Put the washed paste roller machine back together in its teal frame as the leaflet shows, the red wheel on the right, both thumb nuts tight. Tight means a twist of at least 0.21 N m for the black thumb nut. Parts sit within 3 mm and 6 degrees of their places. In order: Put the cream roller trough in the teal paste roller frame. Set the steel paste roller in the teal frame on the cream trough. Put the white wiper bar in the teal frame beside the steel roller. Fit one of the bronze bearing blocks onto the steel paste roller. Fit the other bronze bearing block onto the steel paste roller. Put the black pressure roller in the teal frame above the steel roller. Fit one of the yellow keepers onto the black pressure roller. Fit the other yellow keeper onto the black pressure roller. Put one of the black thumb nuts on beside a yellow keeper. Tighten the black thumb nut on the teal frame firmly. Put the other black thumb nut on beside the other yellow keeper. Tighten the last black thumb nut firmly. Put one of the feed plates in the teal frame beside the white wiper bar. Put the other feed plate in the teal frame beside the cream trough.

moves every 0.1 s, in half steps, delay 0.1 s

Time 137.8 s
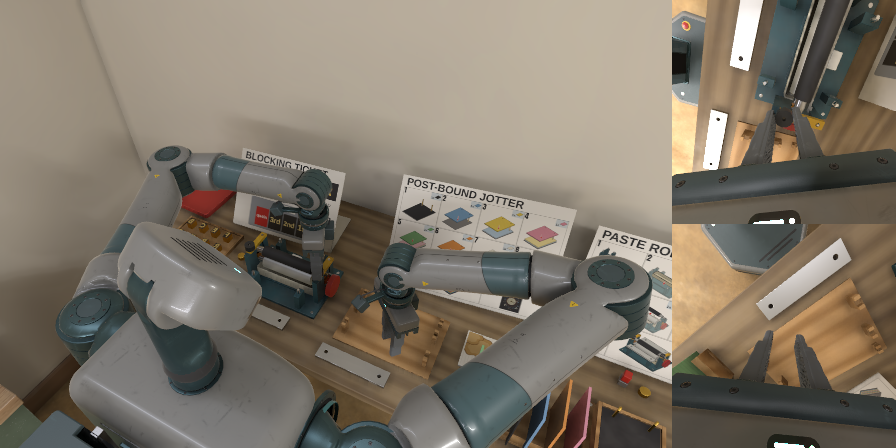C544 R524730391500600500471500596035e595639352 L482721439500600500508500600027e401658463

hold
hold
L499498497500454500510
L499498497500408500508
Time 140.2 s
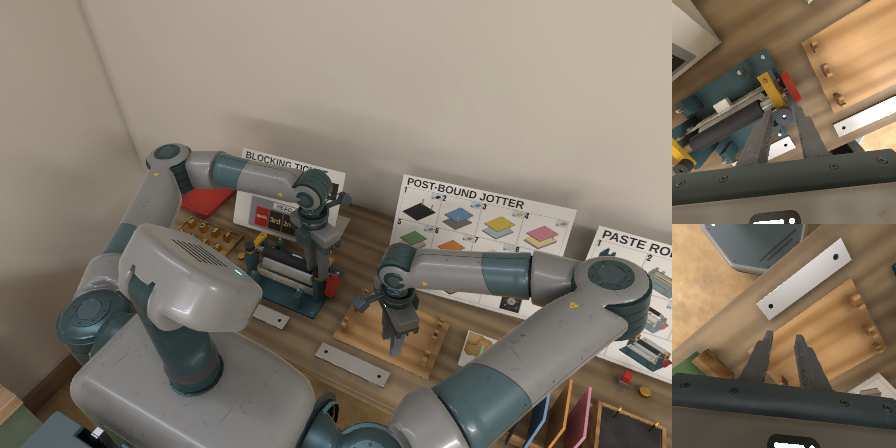C544 R524730391500600500471500596035e595639351 L482721439500600500573500432035e401656463

L499500497502358501500
L499498497500358500500
L499500497500358500500e500496500
L498498499500358500500
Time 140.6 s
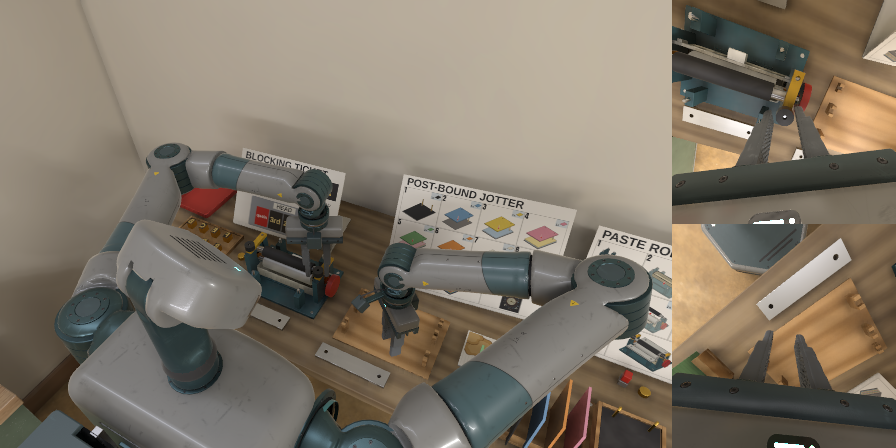C544 R524730391500600500471500596035e595638352 L482721439500600500600500509035e401656463

L498498499502360501500
L499498497502390501500
L501498498500436500500
hold
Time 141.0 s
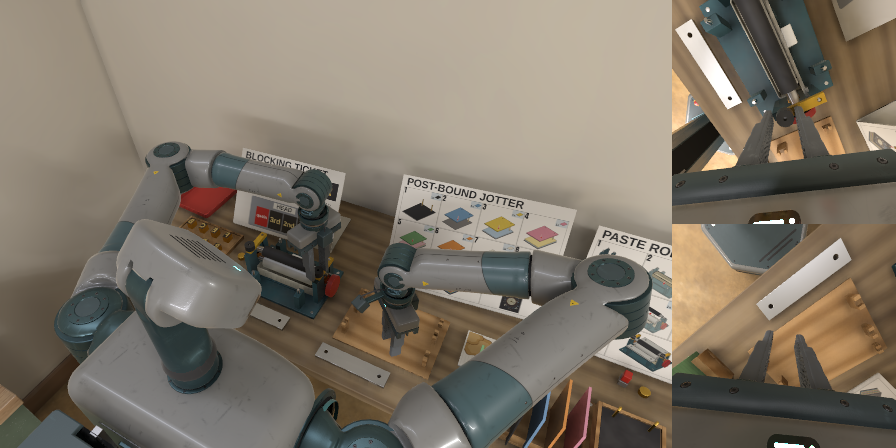C544 R524730391500600500471500596035e595638352 L482721439500600500567500574035e401655463

hold
hold
L499498497500546500484
L499498497500590500500
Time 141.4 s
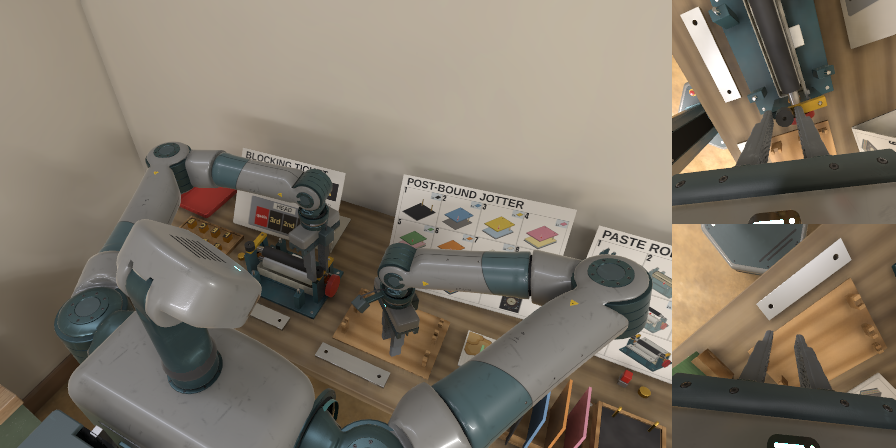C544 R524730391500600500471500596035e595638352 L482721439500600500564500577035e401655463

L497498497500626500500
L497498497500636500500e500502500
L497498497500640500500
L497498497500640500490
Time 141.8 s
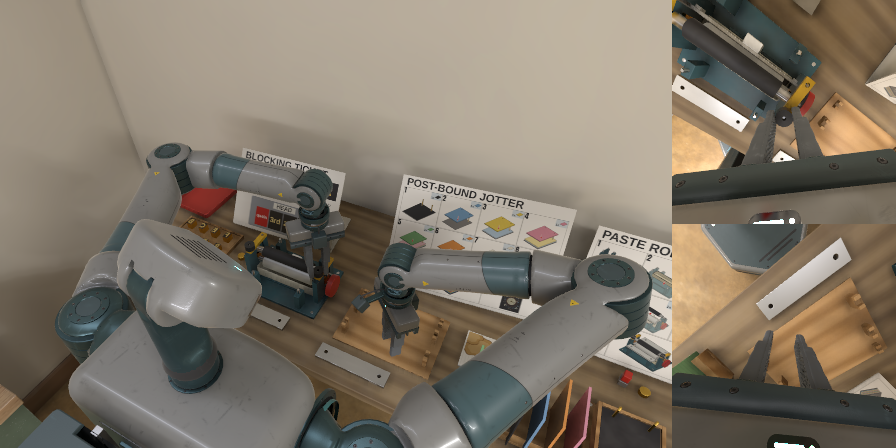C544 R524730391500600500471500596035e595638352 L482721439500600500598500518026e401656463

L497498497500640500500
L497498497498640499500
L497498497498640499500e500504500
L497498497498640499500
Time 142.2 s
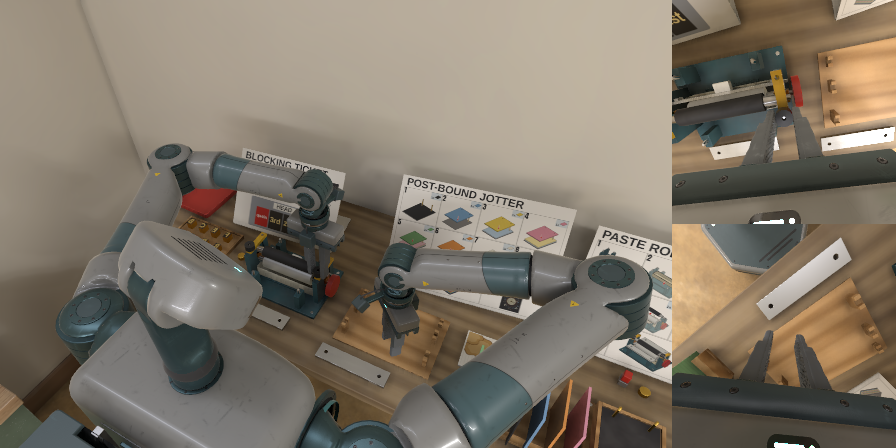C544 R524730391500600500471500596035e595639352 L482721439500600500580500441026e401656463

L497498497500638500500
L497498497500638500500
L497498497500638500500
Re500504500 L497498497500640500500e500500500
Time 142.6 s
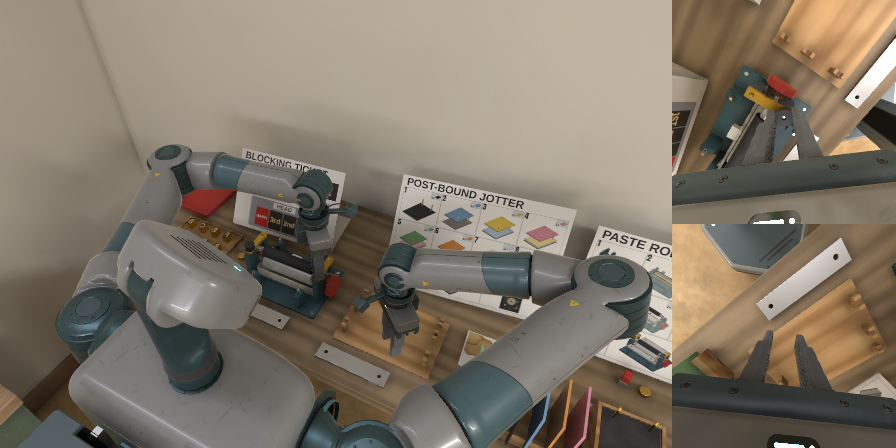C544 R524730391500600500471500596035e595638352 L482721439500600500512500401025e401657463

L497498497500640500500
L497498497498640499500
L497498497498638499500
L497498497498638499500
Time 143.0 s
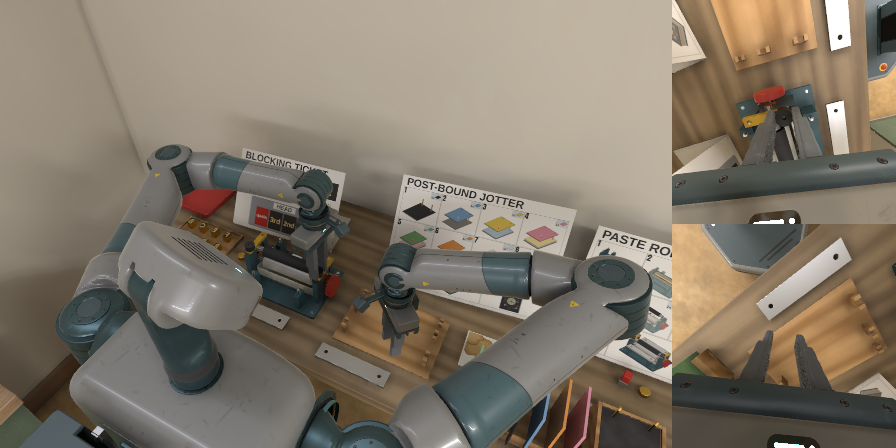C544 R524730391500600500471500596035e595639352 L482721439500600500444500417025e401657463

L497498497500638500500e502502501
L497498497500638500500
L497498497500640500500
L497498497498640499500
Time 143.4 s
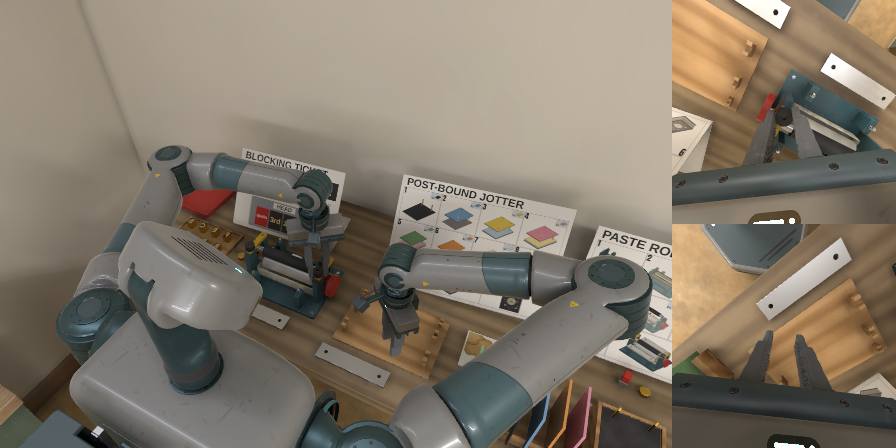C544 R524730391500600500471500596035e595639352 L482721439500600500400500494025e401657463

L497498497498640499500
L497498497498638499500e500500500
L497498497498638499500
L497498497498638499500
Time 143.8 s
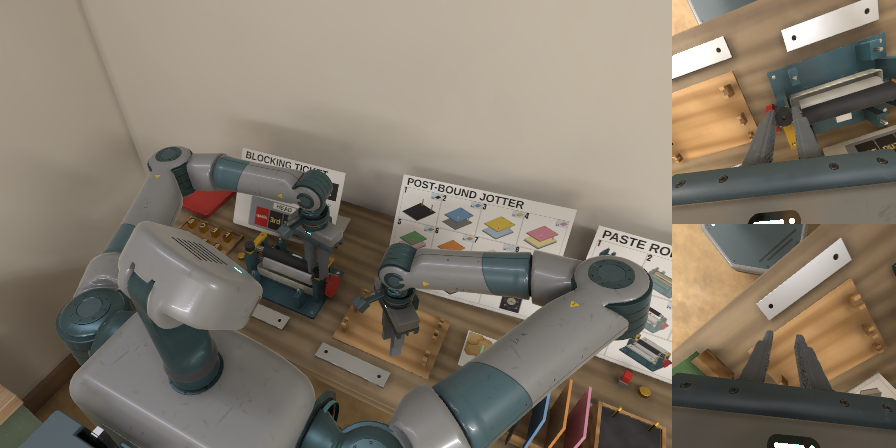C544 R524730391500600500471500596035e595639352 L482722439500600500428500569025e401658463

L497498497497638501500
L497498497499632502500
L497498497499594502500
hold
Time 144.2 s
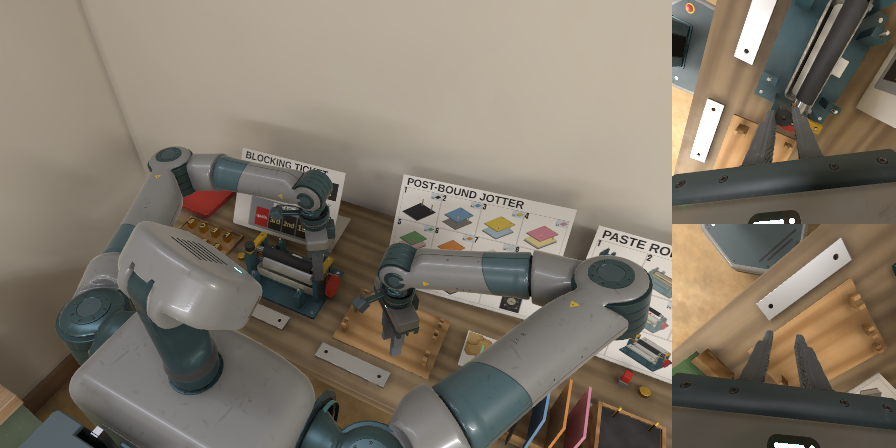C544 R524730391500600500471500596035e595639352 L482722439500600500498500600025e401658463

hold
L497498497500504500500
hold
hold
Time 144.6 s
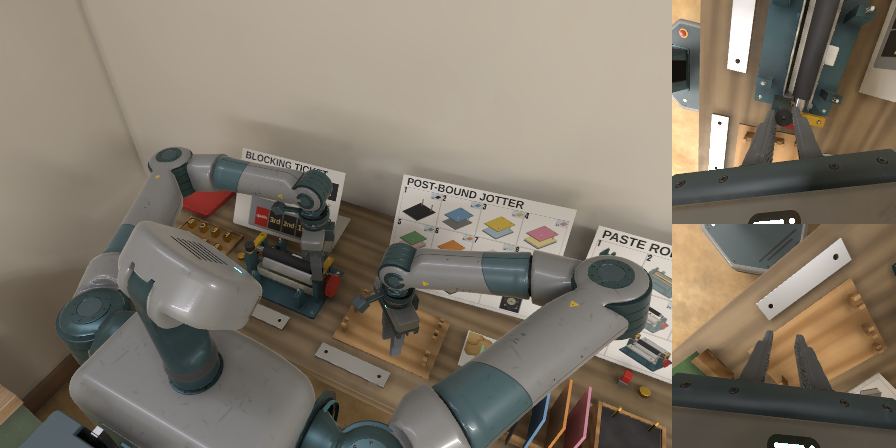C544 R524730391500600500471500596035e595639352 L482722439500600500512500599025e401658463

L497498497500454500510
L497498497500406500500e502494501
L496498499500370500500
L498498499500360500500
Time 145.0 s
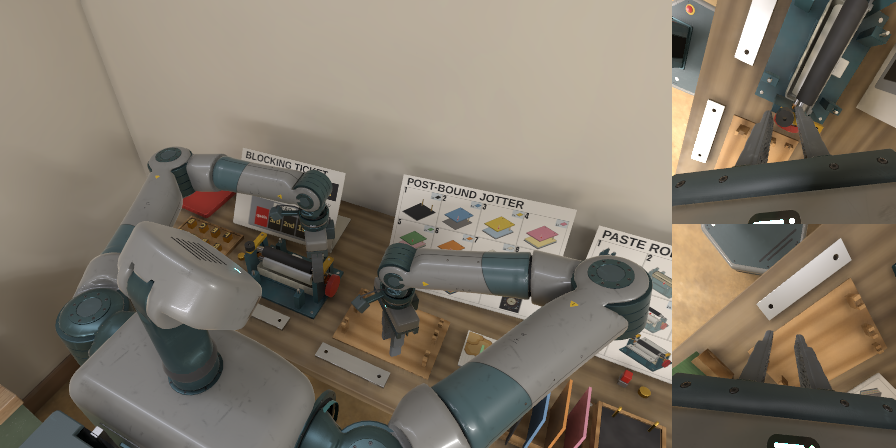C544 R524730391500600500471500596035e595639352 L482722439500600500480500598035e401658463

L498498499500358500500
L501498498500358500500
L499498497500358500500e502498501
L499498497500358500500
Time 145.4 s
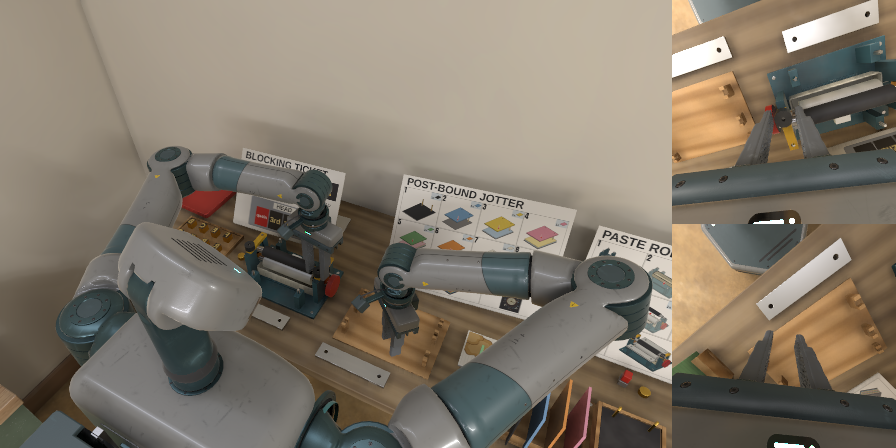C544 R524730391500600500471500596035e595639351 L482722439500600500414500551035e401658463

L498498499500358500500
L499498497500358500500
L501498498500358500500
L501498498500358500500e502498501
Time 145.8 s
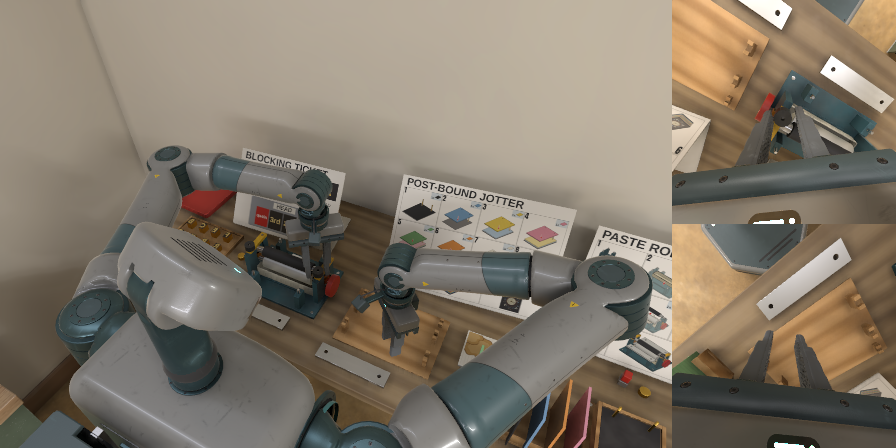C544 R524730391500600500471500596035e595639352 L482722439500600500404500471035e401658463

L498498499502358501500
L498498499502358501500
L499498497502358501500
L499498497500358500500e501498498
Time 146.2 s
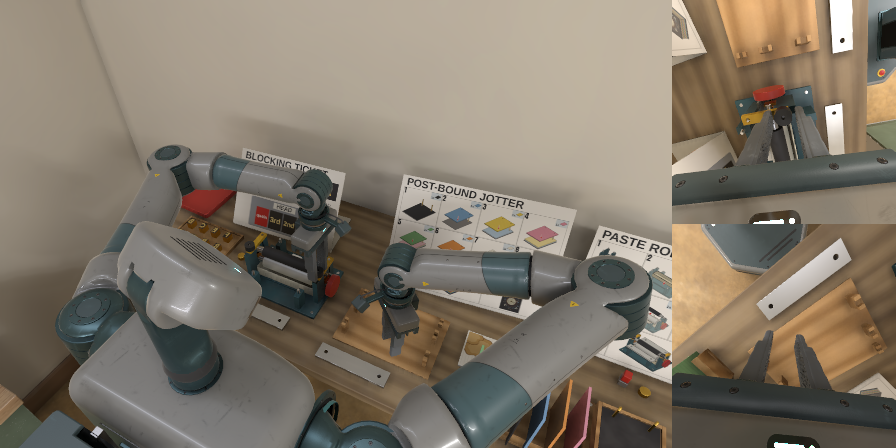C544 R524730391500600500471500596035e595639352 L482721439500600500458500409035e401657463

L499498497500358500500
L498498499500358500500
L499498497502358501500
L499498497502358501500e504496499
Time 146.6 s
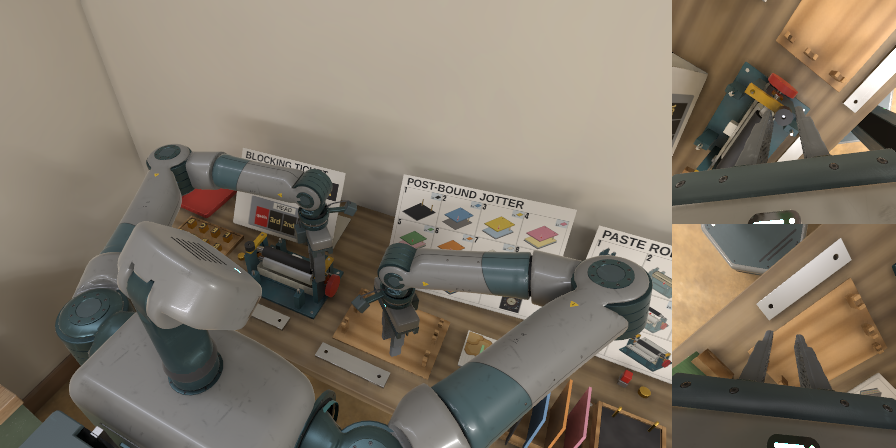C544 R524730391500600500471500596035e595639352 L482721439500600499539499408035e401657463

L499498497502358501500
L498498499502358501500
L498500499500358500500
L498500499500358500500
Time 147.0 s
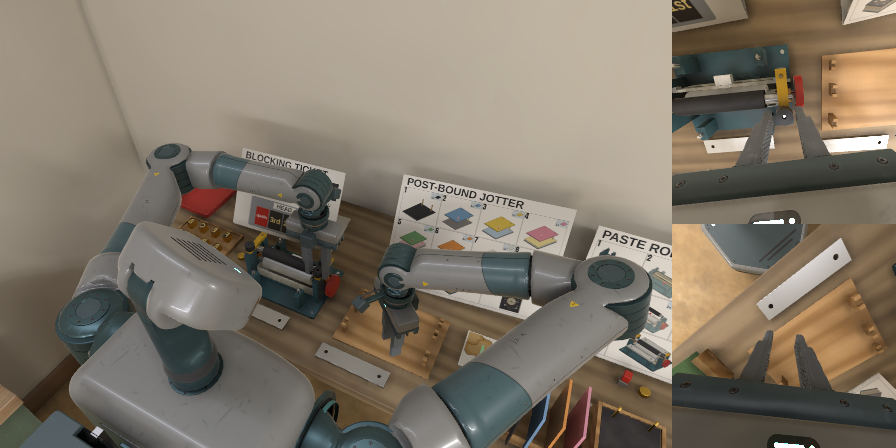C544 R524730391500600500471500596035e595639352 L482721439500600500594500467035e401656463

L499500497500358500500e500498500
L499498497502358501500
L499498497502360501500
L499498497502392501500
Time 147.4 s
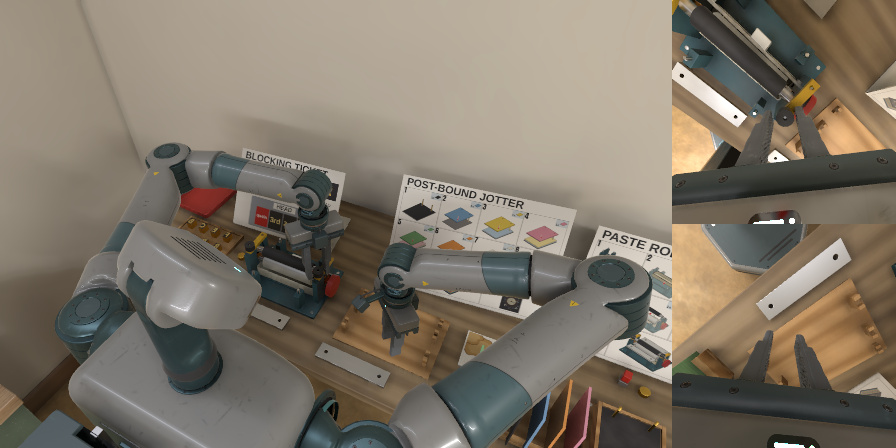C544 R524730391500600500471500596035e595639352 L482722439500600500588500548035e401656463

L501498498500436500500
hold
hold
L498498499
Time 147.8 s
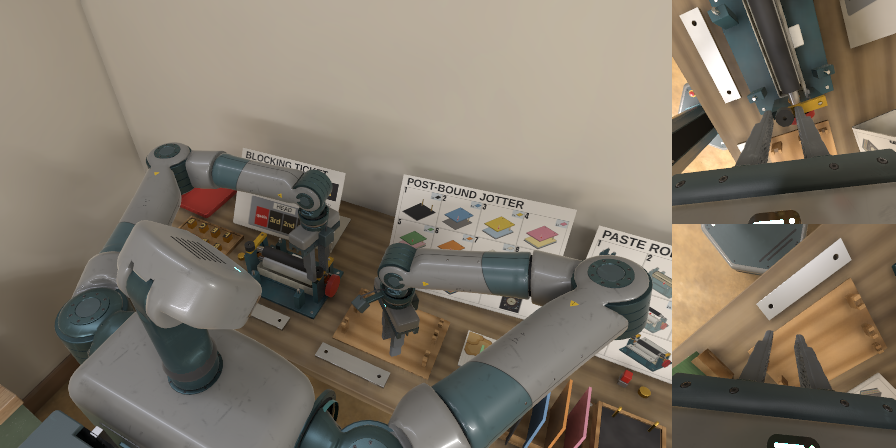C544 R524730391500600500471500596035e595639352 L482722439500600500563500577035e401656463

hold
L498498499500514500484
L499498497500554500500
L497498495500596500500e500496500
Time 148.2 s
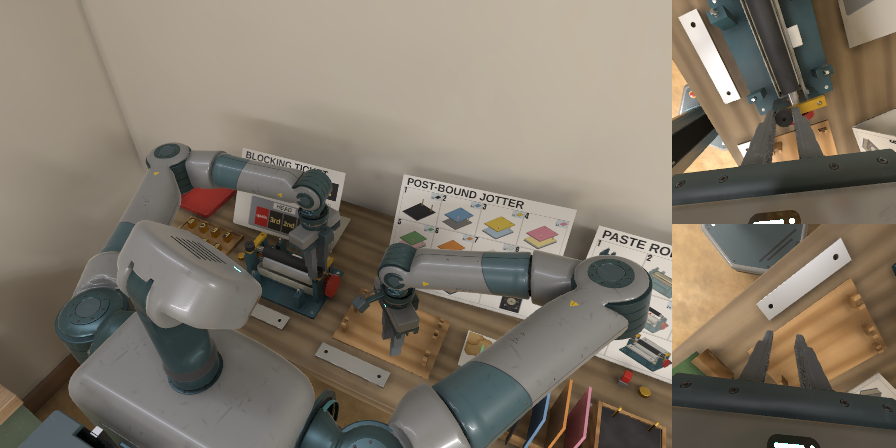C544 R524730391500600500471500596035e595639352 L482721439500600500566500575026e401656463

L497498495500626500500
L497498495500636500500
L497498495500640500490
L497498495498640499500
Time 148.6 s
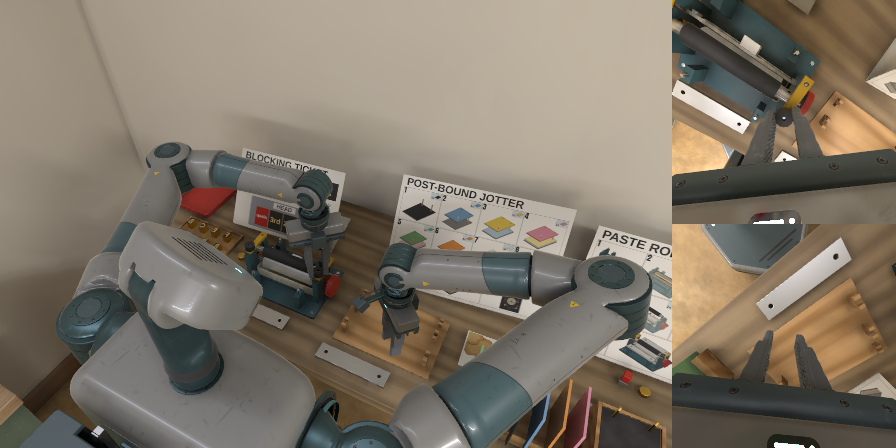C544 R524730391500600500471500596035e595639352 L482722439500600500599500514026e401655463

L497498497498640499500
L497498497497640501500
L497498497499640502500e502502501
L497498497500640500500
